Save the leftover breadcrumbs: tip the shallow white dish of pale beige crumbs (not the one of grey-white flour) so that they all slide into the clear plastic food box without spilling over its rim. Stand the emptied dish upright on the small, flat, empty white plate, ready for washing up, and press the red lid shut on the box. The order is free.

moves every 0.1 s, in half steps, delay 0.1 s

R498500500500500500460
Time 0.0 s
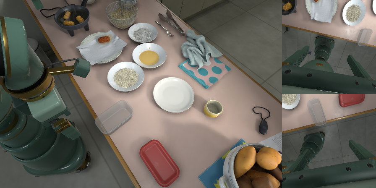C560 R460591290500600499558500418110e432553226 L423570379500600500558500418110e362523419

R500502504502502500460
R501506512504506498460 L498500500
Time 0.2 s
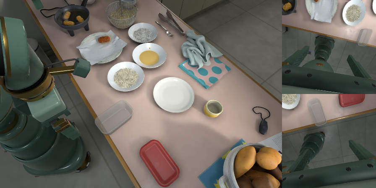C560 R459591290500600500557500418096e432553226 L423570380500600500558500418110e362523419

R502516526508514498460
R504524540514522495460 L498498500
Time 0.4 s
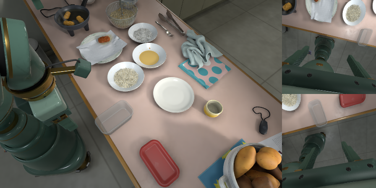C560 R460592291501600501555501417056e432553226 L423570379500600500558500418110e362523419

R507530550518528493485e510514507
R507534554520532493500e511514509
